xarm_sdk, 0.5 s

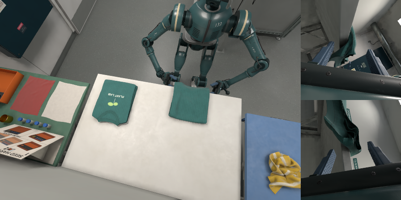R 414 -145 780, 58 70 42, -58 0 81, 76. L 416 149 785, 57 -70 42, -59 0 81, 76. Base. Camera 995 -148 1886, -33 -14 -93, -23 97 -6
right.set_servo_cartesian([414.5, -145.0, 780.3, 62.9, 24.0, 128.9])
right.set_gripper_position(589)
left.set_servo_cartesian([416.1, 149.4, 784.7, 62.4, -24.4, 51.4])
left.set_gripper_position(589)
base.move(0.0, 0.0, 0.0)

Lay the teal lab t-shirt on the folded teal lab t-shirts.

right.set_servo_cartesian([420.3, -103.4, 783.7, 62.4, 24.5, 128.8])
left.set_servo_cartesian([422.0, 107.2, 787.5, 61.9, -24.8, 51.7])
base.move(0.1, 0.0, 0.0)
